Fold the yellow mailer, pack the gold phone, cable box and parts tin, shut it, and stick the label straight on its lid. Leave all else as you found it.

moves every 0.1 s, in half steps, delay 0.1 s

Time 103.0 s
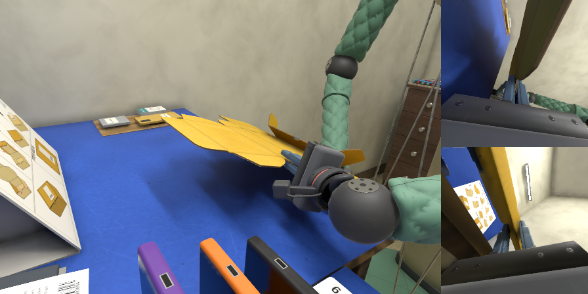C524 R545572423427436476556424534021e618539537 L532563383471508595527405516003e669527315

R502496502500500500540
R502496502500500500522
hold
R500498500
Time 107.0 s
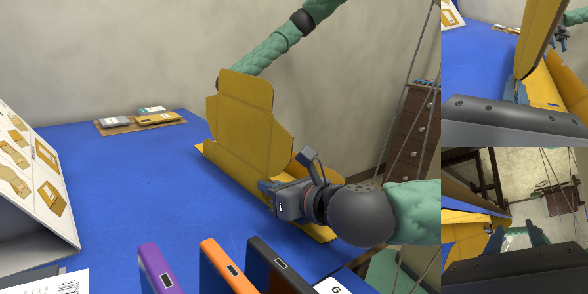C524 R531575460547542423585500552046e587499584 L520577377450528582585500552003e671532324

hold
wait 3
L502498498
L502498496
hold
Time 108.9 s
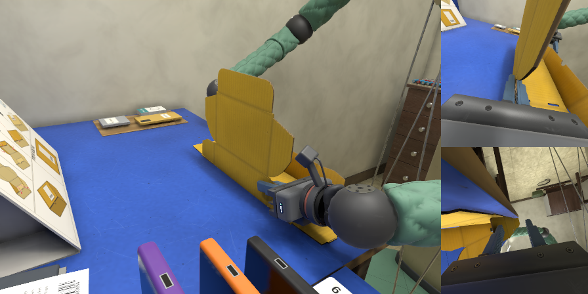C524 R523578445548542423585500553046e581505571 L520577376449528582585500553003e671532324

R492496429
R514496431
R537498445
R545496464500500500482
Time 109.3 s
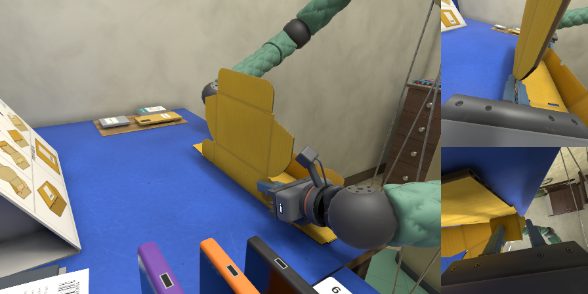C524 R523578431548542423585500553046e577510560 L520577376450527582585501552003e671532324

R536496483
R516498495500500500460
R502498500500500500460
R498498500500500500490
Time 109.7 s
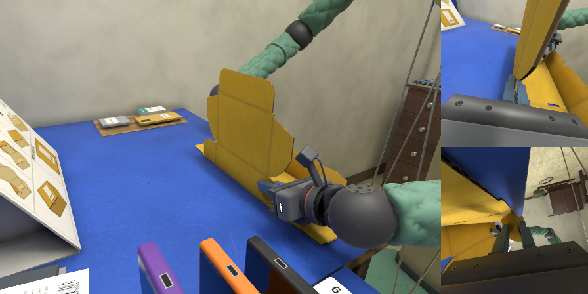C524 R527578428548542423585500553012e578511561 L521577376450528582585501552003e671532324

R498496500500500500495
hold
hold
hold
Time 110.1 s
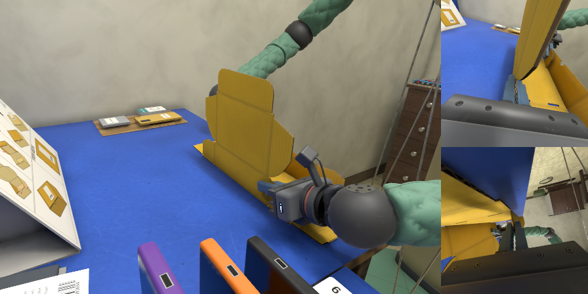C524 R527578428547542423585500552005e578511561 L520577376449527582585500553003e671532324

R504498500
hold
hold
R502498500500498500540
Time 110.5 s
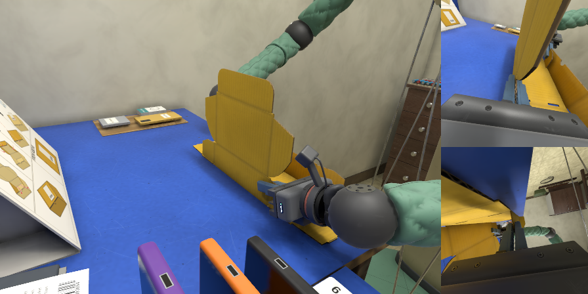C524 R527578429547542422586500551005e579511561 L520577376449528582585501553003e672532324

R502498500500498500540
R502496500500498500540
R502496498
hold
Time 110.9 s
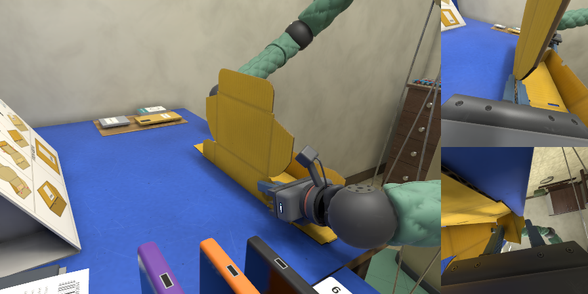C524 R527578429547542422585500552045e579511561 L520577376450527582585501552003e671532324

hold
R490496517
R468496547
R446498562e478482504
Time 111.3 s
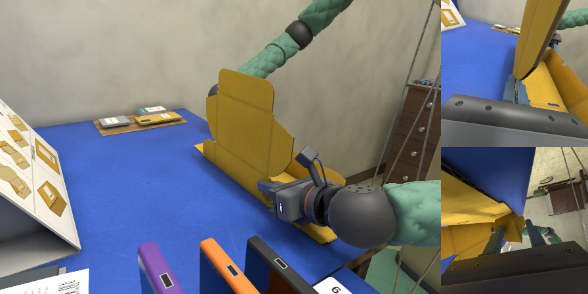C524 R525578431547542423585500552046e578511561 L520577376450527582585501552003e671532324

R437498553
R439498537
R437496533
R436496516
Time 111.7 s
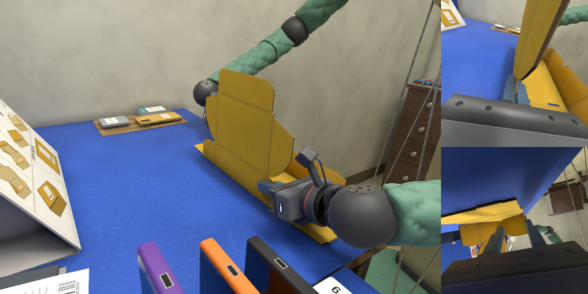C524 R512579442547542422585500552046e574507562 L520577376450527582585501552003e671532324

R433496486
R431496462
R432496454
R430496456502500502500
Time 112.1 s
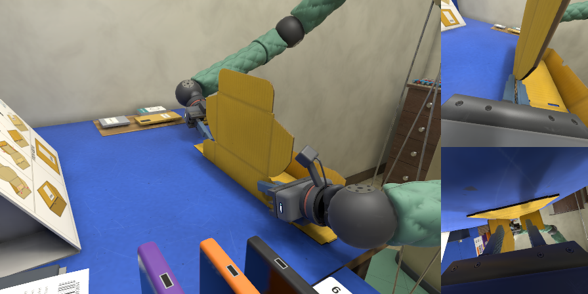C524 R497579439548541422585500552046e567507552 L520577376450527582585500552003e672532324

R432496456
R436496454e444488401
R442496449e447486399
R465496439e460492410
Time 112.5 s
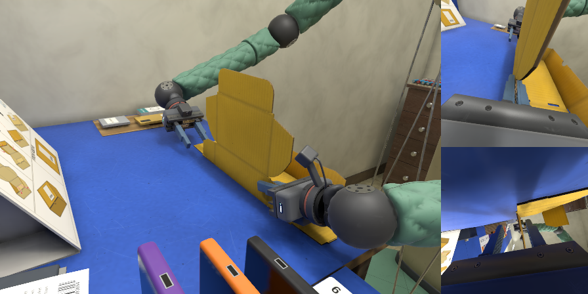C524 R483578429548542423585500552046e558506536 L520577376450527582585500552003e672532324

R504496430e484504434
R536496451e506512478
R553496491e519514516
R556498521e525512540
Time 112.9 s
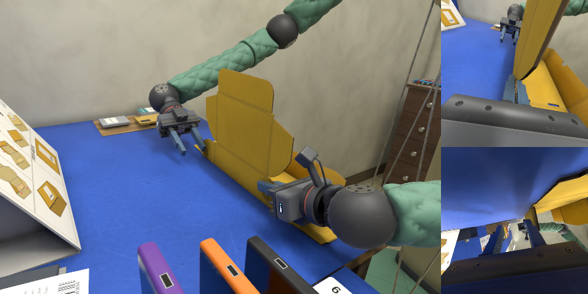C524 R484578418547542423585500552046e555507526 L520577376450527582585500552003e672532324

R558498523
R558498505
R556498483
R544498460
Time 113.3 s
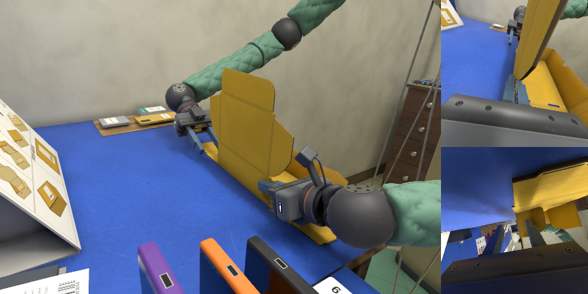C524 R496578420547543423585500552046e562510538 L521577376451527583586501551003e671532324

R527498446
R508496451500500500482
R500496472500500500500
R501498494500500500460
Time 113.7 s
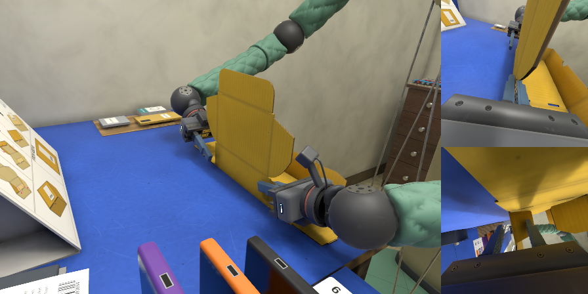C524 R499578411547543423585500552046e562511534 L520577376450528582585500552003e672532324

R502498504500500500460
R501496506500500500479
hold
hold
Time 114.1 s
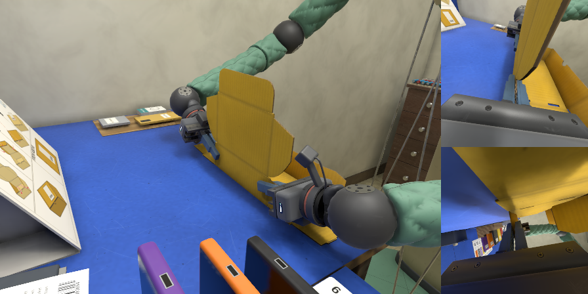C524 R500578411548542424585500553005e562511533 L520577376450527582585501552003e671532324

hold
R500496502500504500540
R500496502500504500540
R500496502500504500540
R500498500500502502537
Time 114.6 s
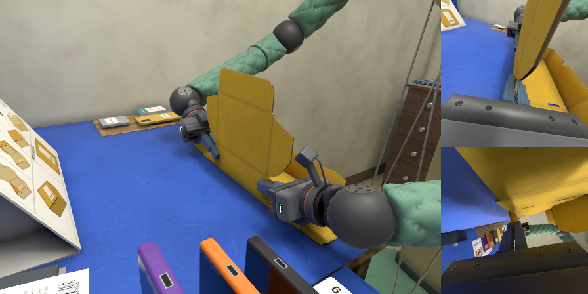C524 R500578412548543424585500553009e562511533 L520577376450527582585501552003e671532324

R502498498
hold
R494496518
R477496552500502500500
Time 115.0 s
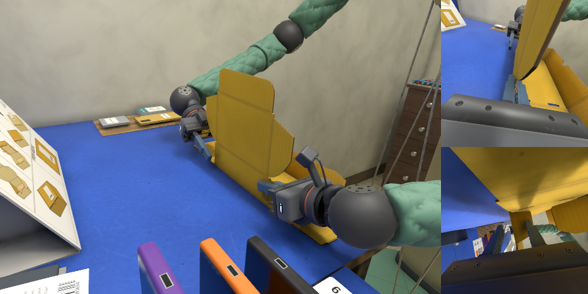C524 R499578412548543423585500553046e562511534 L520577376449527582585501552003e672532324

R463486581498500500460e486480521
R456466588498498504460e479470528
R456452585495490516461e477466528
R470458570489478531500e480472520
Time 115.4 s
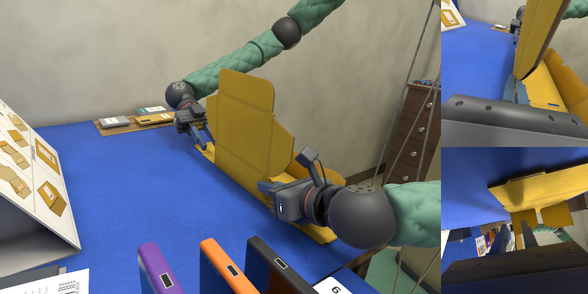C524 R491574428547543423584503553007e560505543 L520577376449527582585501552003e672532324

R485474551484468543500
R492482541484464549500
R497488532484464549500
R497488532483462551500
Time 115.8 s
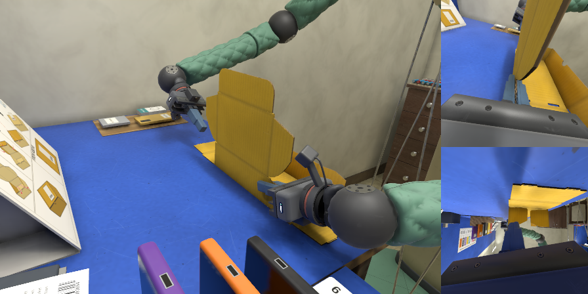C524 R487570439549550429565533568000e559502548 L520577376450527582585501552003e672532324

R499490530483464551500
R499490530482464551500
R499492530484464549500 L502494500502500502500
R498490528484464549500e493486513 L504488498506500505500
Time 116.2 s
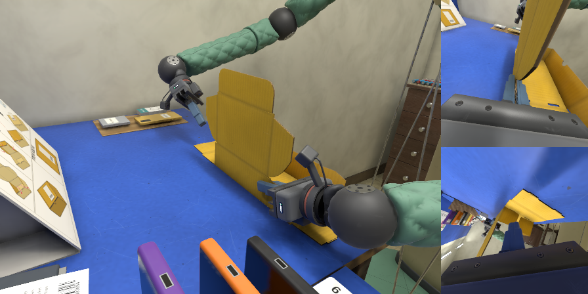C524 R487568445548558434533557575000e559500552 L520577376450528582585501552003e672532324

R496490528484464549500 L504484496507500507500
R495488532483462551500 L505484494509500507500
R498506528484466547500 L505484494509500507500
R498540526484468543500 L505484494509500507500
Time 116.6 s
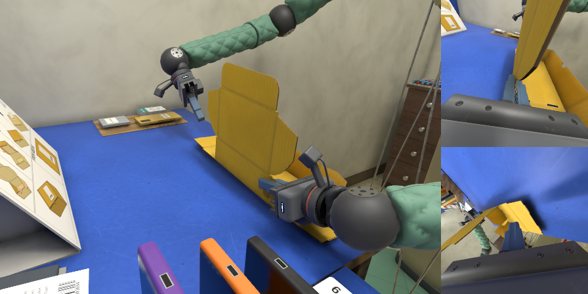C524 R485567451542567439491571570000e560497558 L521574376449522583585501552003e673533325

R505570510491476533500 L504486498507500507500
R511580487502488520500
R521564468507498511500
R526536460
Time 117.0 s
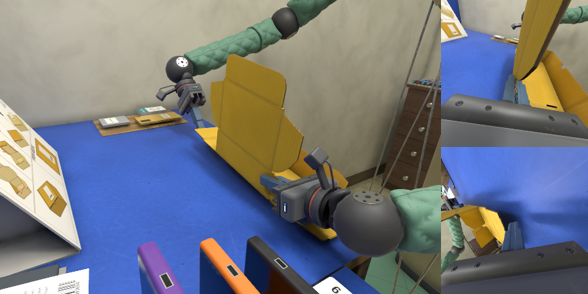C524 R486579453536572441462569562000e563501557 L521572375448517584585501552003e673535327

R521510470
R513500485502500500500
hold
R502496498
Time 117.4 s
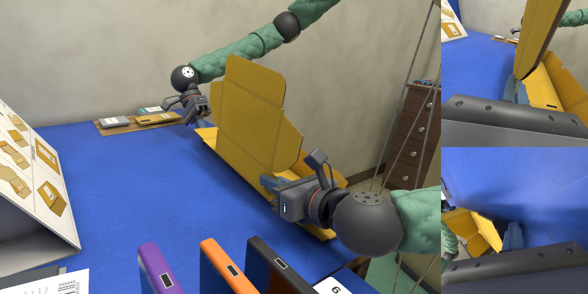C524 R489585447535575443461567564000e564503555 L521572375448517584585501552003e673535327

hold
hold
hold
R504494498
Re491496489 L502496498
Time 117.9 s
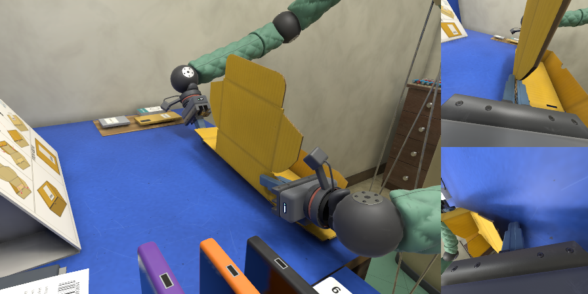C524 R489584447535575443461567564000e564503554 L521572375448517584585501552003e673535327

R502496498
hold
hold
R507482493
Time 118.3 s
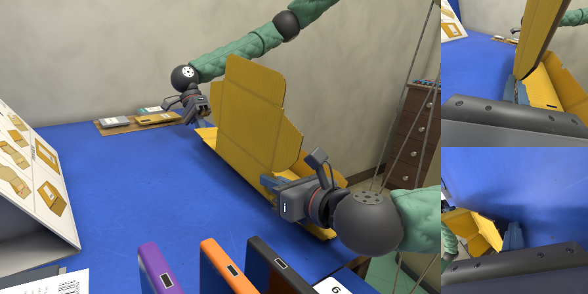C524 R489584447535574443461567564000e563502554 L521572375448517584585501552003e673534327

R511468487500502502510 L502498498
R511450487505506510509 L502502500498500500500
R509440489510510521521 L502508502494500497500
R512434483512512527500 L500510504490500495500
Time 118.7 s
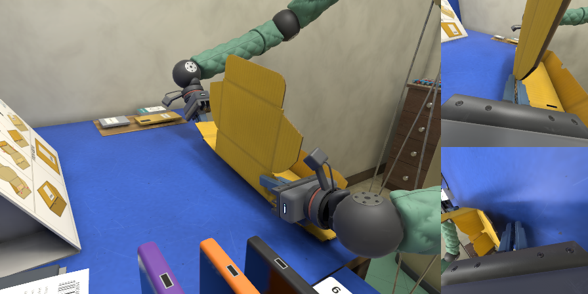C524 R491579445532576443461565565010e564501558 L521573375448517584585501552003e673534327

R516438477512512527524 L500512504488500495500
R521442470511510529500 L500512502488500495500
R523450464510510529512 L500512502490498495500
R526460460510510529500 L500508500
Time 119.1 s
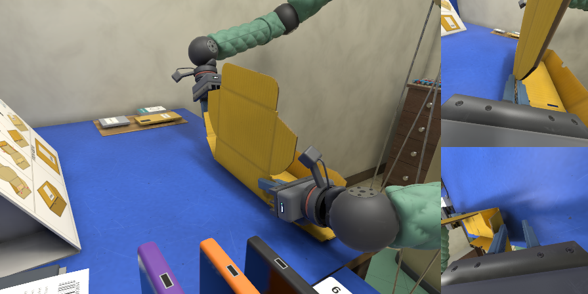C524 R493567441511585449455550574033e565495566 L521575376449524583585501552003e672533325

R528466456509510531509
R530472454507510531500
R532480455507508531506
R530488454507506531500 L502498500498500500500
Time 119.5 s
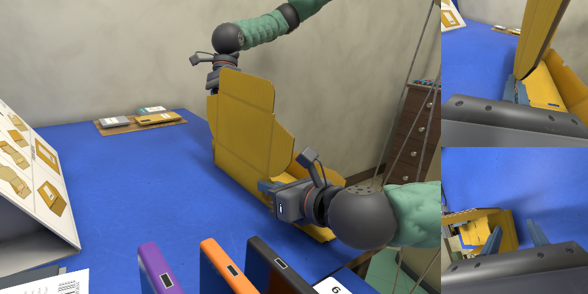C524 R498560432488588455451535580053e566496567 L520577376449526582585501552003e672533324

R530498454505506531503
R528512458505506533500
R523524466505504533500e521542466
R521536470505502533500e525544466 L502498500
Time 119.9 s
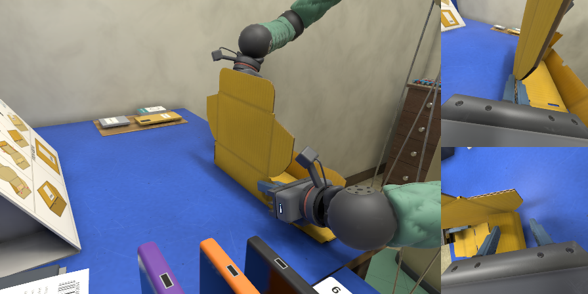C524 R504561422463584461449517584062e571505561 L520577376450527582585500552003e671533324

R516542479505502533500e529544468
R511548487506502529500
R504554498506502523484
R497562510505500512500
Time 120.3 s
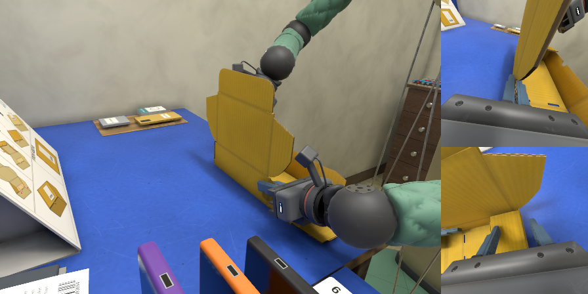C524 R506568418447577464448505585062e576512557 L520577376450528582585500552003e671533324

R492564517503500506470
R492544517
R497520512500500500463
R497502508
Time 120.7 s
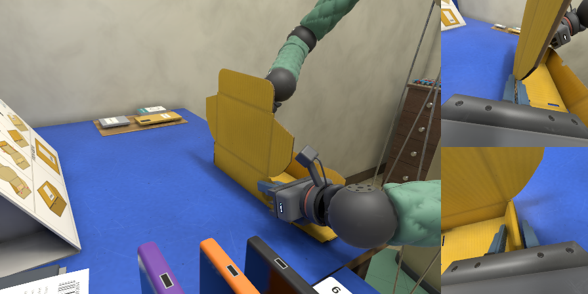C524 R505579420442574465448500585024e581516556 L520577376449528582585500553003e671533324

R497500508
R500498504
R502496500
hold
